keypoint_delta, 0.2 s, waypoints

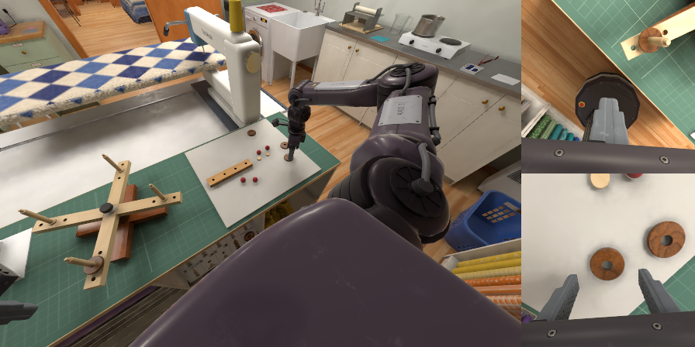R 144 599 560, 0 100 0, 19 0 98, 70. L -420 393 -18, 0 100 0, 27 0 96, 0. Base. Head -44 54. Camera 657, 0 81 58, 100 0 0

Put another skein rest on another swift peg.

R496514500 L500500500 B500500500
